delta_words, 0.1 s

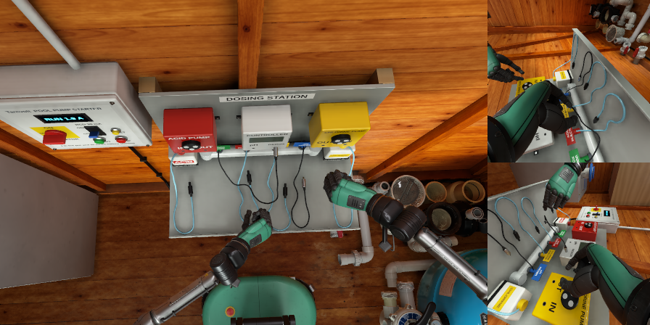R 255 898 202, -3 65 76, -100 0 -4, 10, tips 15 29 124, 15 65 125, 6 43 74, -10 40 66, -22 39 60. L 43 1041 124, -9 62 78, -99 2 -14, 10, tips 15 -29 125, 15 -64 126, 7 -44 75, -10 -40 66, -22 -39 59. Camera 1156, 1 97 26, 100 -1 0

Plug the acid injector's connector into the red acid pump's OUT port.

R away 1 open 1t500500500i500500500m500500500r500500500l500500500 L left 7 down 56 away 6 tipnear 1 tipleft 1 open 1t500500500m500500500r500500500l500500500
